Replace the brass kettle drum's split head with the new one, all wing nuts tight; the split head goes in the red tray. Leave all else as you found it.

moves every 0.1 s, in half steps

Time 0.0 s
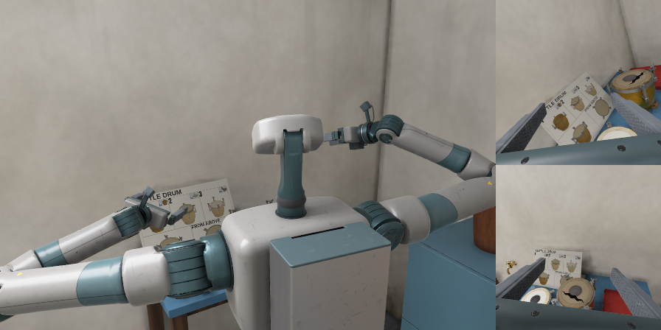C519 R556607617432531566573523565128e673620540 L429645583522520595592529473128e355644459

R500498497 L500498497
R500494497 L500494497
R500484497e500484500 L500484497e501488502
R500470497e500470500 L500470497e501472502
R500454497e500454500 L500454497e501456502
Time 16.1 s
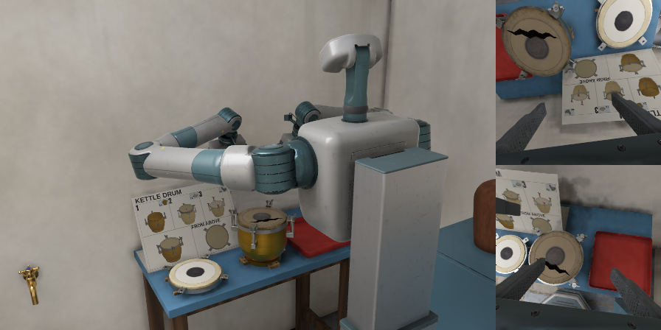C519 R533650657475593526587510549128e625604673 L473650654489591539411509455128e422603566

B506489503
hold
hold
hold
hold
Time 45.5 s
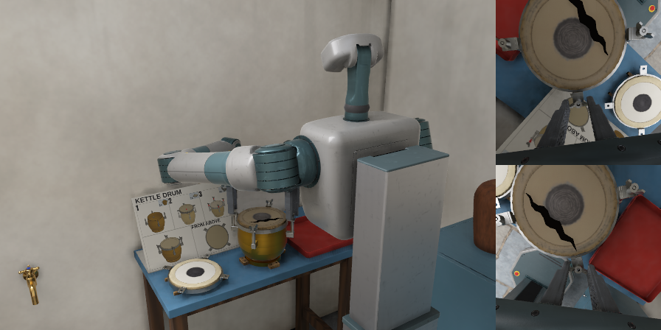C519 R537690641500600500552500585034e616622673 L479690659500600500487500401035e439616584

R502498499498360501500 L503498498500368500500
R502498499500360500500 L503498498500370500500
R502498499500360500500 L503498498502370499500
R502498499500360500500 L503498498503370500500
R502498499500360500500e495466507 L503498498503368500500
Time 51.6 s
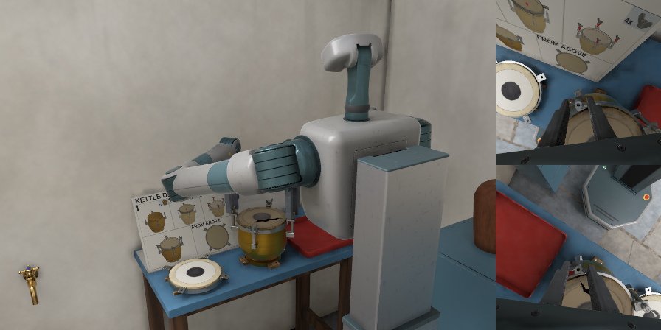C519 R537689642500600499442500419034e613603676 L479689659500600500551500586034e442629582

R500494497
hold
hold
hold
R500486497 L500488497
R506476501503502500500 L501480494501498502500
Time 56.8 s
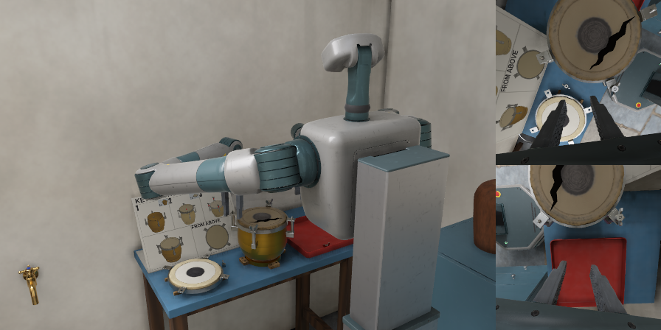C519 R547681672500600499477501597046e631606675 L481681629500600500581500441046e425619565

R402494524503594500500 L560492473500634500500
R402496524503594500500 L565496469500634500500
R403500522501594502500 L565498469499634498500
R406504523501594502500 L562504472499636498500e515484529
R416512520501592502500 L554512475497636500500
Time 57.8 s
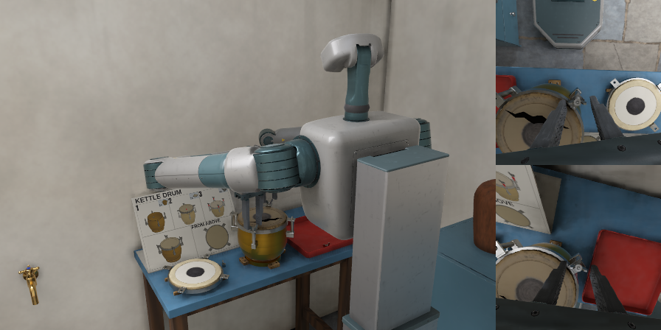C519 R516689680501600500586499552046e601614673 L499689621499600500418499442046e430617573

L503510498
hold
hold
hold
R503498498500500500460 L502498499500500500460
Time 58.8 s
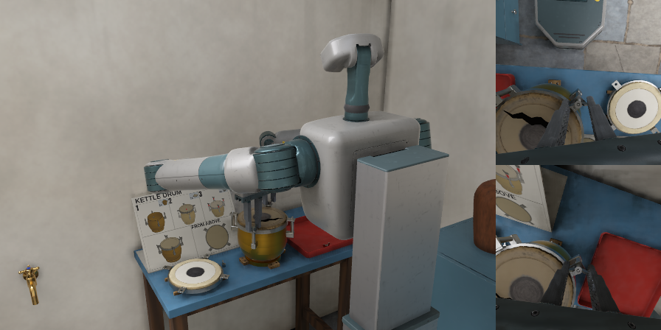C519 R517691680500600500574500567034e601615673 L499691621500600500429500430035e430618573

R503496498500386500500 L502498499500372500500
R503496498500378500500 L502498499500364500500
R503496498500376500500e494482502 L502498499500362500500
R503496498500374500500 L503498498500360500500
R504496499500374500500 L503498498500360500500
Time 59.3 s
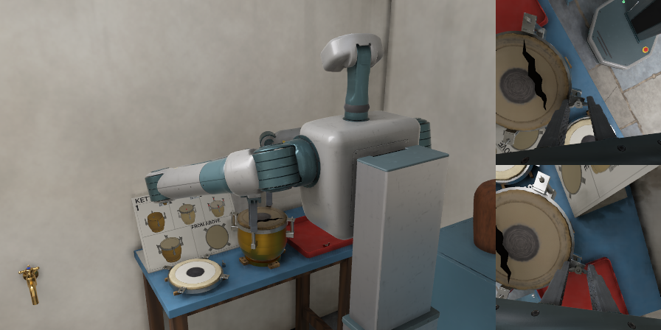C519 R517691679500600500494500600034e601612673 L499691621500600500522500402035e431625571

R504496499500376500500 L503498498500362500500
R504496499500376500500 L503498498500362500500
R503496500500376500500 L503498498500362500500
R503496500500376500500 L503498498500362500500e511530494
R503496500500376500500 L503498500500362500500
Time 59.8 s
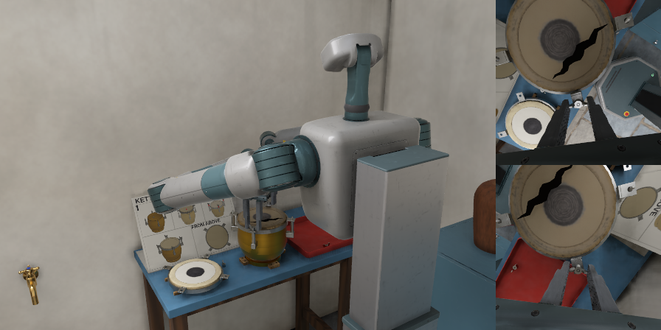C519 R517691679499600500416500555034e601610674 L499690621500600500595500469035e433633569

R503496500502376499500 L502498499500362500500
R503496500502376499500 L502498499500362500500
R503496500502376499500 L502498499501360502500
R501496502500376500500 L502498499501360502500
R501496502500376500500 L502498499501362502500
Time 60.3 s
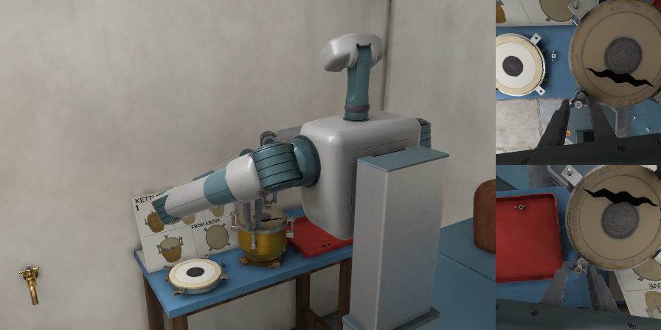C519 R517691679500600499406500466034e601608674 L499690621501600500575500566035e436641567

R501496502500376500500 L502498499500362500500
R501496502501376502500 L502496499500362500500
R500496500501382502500 L502496499500368500500
R500496500501416502500 L502498499500408500500
L502498499500452500500
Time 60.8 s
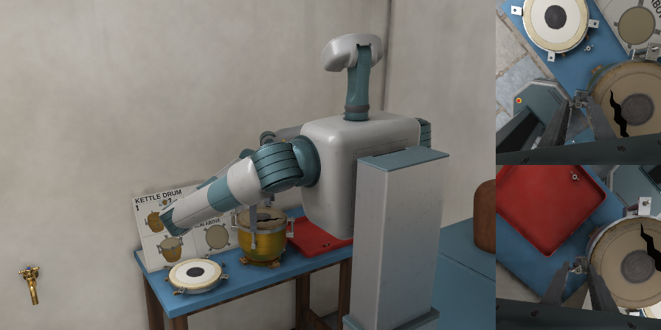C519 R517691679500600499459500409034e600606674 L499690621500600500496500600035e441650565

hold
hold
hold
R500496500501516502511 L502498499500516500512e482468509
R500496500501538502500 L502498499500538500500e464436516
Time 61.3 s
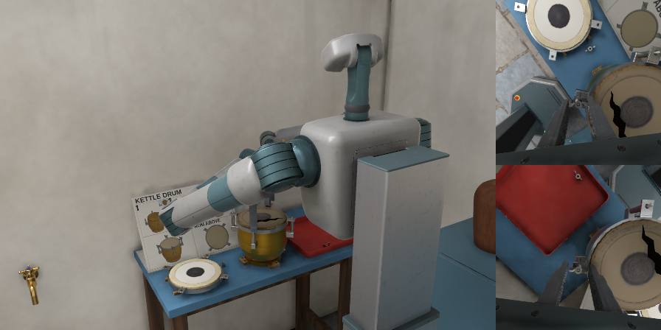C519 R517690679500600500458500409045e600606674 L499690621500600500498500600035e441650565

R500496500500574500500e494500499 L502498499500574500500e447396524
R502498499500606500500 L502498499500606500500e454398523
R502498499500628500500 L500498497500630500500
R503500498500636500500 L500496497500638500500
R502498496500640500500 L500496497500640500500
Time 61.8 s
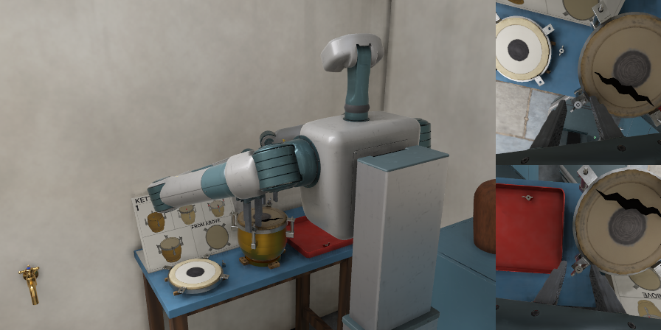C519 R517690680500600500405500470045e601607674 L499690621500600500572500569047e433632569

R500498497500640500500 L500496497500640500500
R500498497500640500500 L500498497500640500500
R502498499500640500500 L502498499500640500500
R502498499500640500500 L502498499500640500500
R502498499500638500500 L502498499500640500500
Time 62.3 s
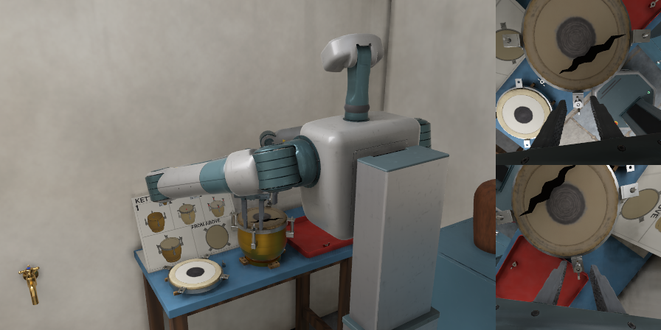C519 R517690680500600500426500567045e601609674 L499690621500600500596500472047e431625571

R503498498500638500500 L500498497499638498500e495464509
R502498499500638500500 L500498497499638498500
R500498497503640500500 L500498500500640500500
R500498497502640499500 L502498499500640500500
R500498497500640500500 L502498499500640500500
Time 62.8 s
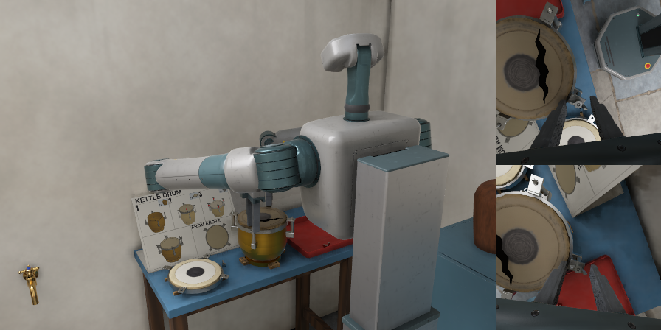C519 R517690679500600500520500598045e601612673 L499690621500600500524500403047e430618573

R502498499500640500500 L502496499500640500500
R502498499500638500500e498512497 L502498499500640500500
R502498499500638500500 L502498499500640500500
R500498497502638499500 L500498497500640500500e500466510
R502498496502640499500 L500498497498640501500
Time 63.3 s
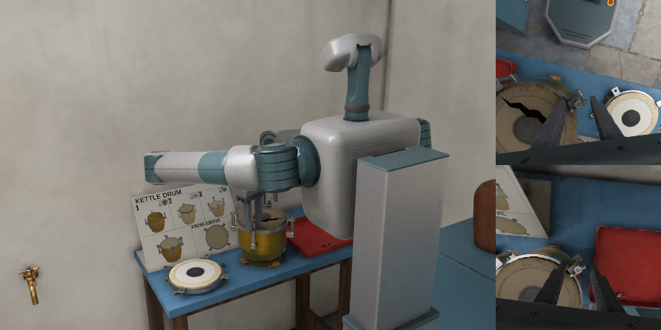C519 R517690680500600500591500542045e601615673 L499690621500600500436500423047e429612574

R502498496502640499500 L500498497498640501500
R502498499501632502500 L502498499500632500500
R502498499500594500500 L502498499500592500500
L502498499500548500500
L500498497
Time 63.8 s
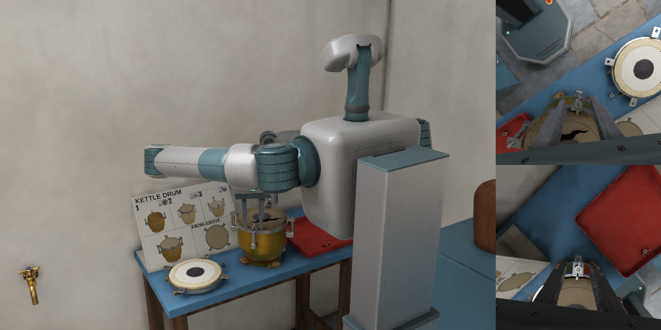C519 R517690679500600500592500461045e601618672 L499690621500600500400500495047e429607576

hold
hold
hold
R502498499501480502460 L502498499500484500460
R502498499501456502460 L502498499500462500460
R502498499500418500469 L502498499500424500465
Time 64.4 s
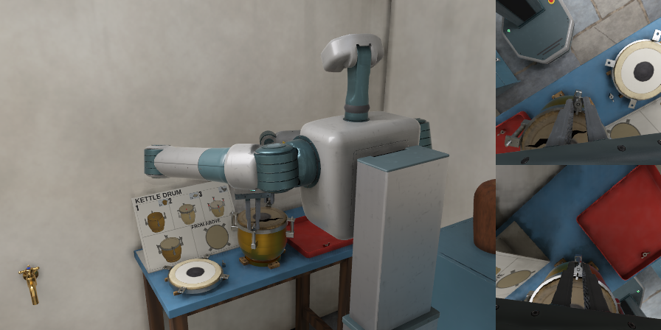C519 R517690679500600500596500471014e602618672 L499690621500600500401500487013e430607576

R502498499500388500500 L500498497500392500500
R502498499500370500500 L500498497500370500500
R502498499500362500500 L500498497500362500500e501522494
R502498499500360500500 L500498497500360500500
R502498499500360500500 L502498499500360500500
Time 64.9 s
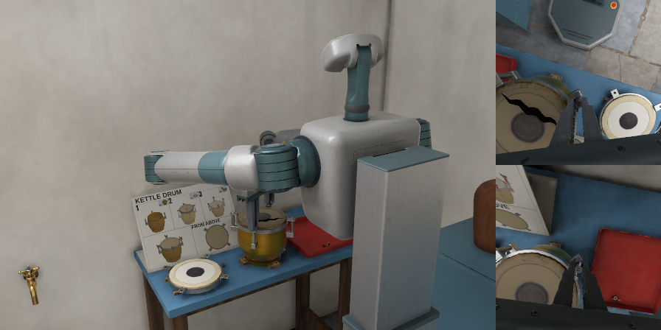C519 R517690679500600500587500550014e601614673 L499690621500600500440500420013e430612574

R502498499500360500500 L502498499500360500500
R502498499500360500500 L502498499500360500500
R502498499500360500500 L502498499501360502500
R502498499500360500500e494482502 L502498499501360502500
R502498499500360500500 L502498499500360500500
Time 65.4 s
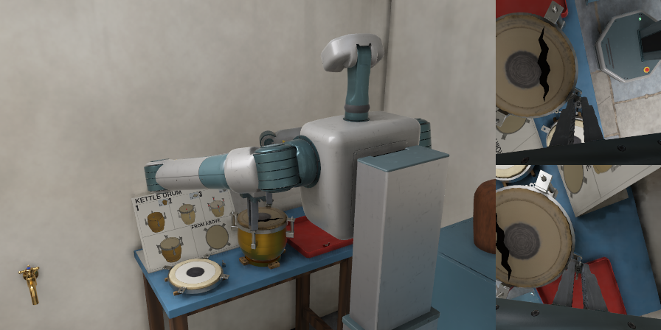C519 R517690679500600500490500600014e601611673 L499690621500600499549500413013e430619573

R502498499500360500500 L502498499500360500500
R502498499500360500500 L502498499500360500500e504528492
R502498499500360500500 L502498499500360500500
R502498499500360500500 L502498499500360500500
R502498499500360500500 L502498499501360502500
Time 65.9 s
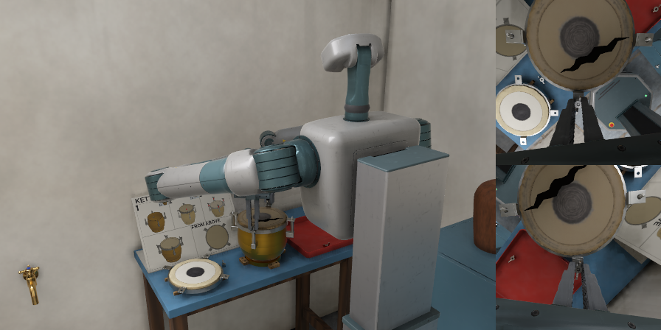C519 R517690679500600500409500542014e601608674 L499690621501600499600499498013e431625571

R502498499500360500500 L502498499501360502500
R502498499500360500500 L502498499501360502500
R502498499500358500500 L502498499500360500500e509532493
R502498499500366500500 L502498499500368500500
R502498499500406500500 L502498499500406500500
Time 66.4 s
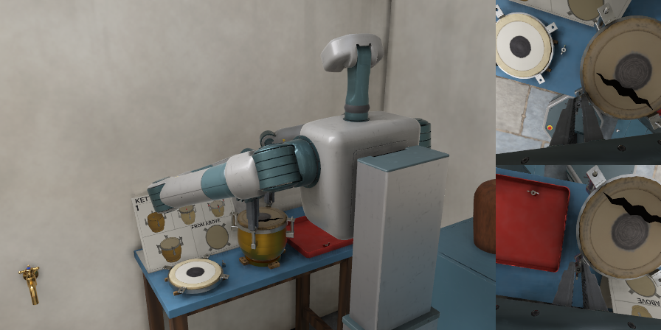C519 R517690679500600500418500443014e601607674 L499690621501600500553500585013e433633569

R502498499500450500500 L502498499500450500500
hold
hold
hold
hold
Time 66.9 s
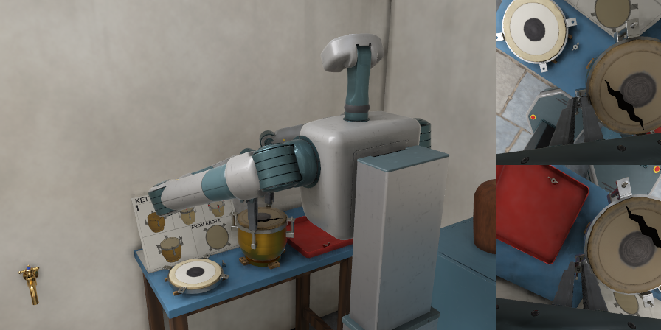C519 R517690679500600500432500426014e600606674 L499690621501600500533500594013e434635568

R502498499500516500532 L502498499500516500533
R502498499500536500500 L502498499500536500500
R502498499500572500500 L502498499500574500500
R502498496500602500500 L500498497500606500500
R502498496500622500500 L500498497500626500500
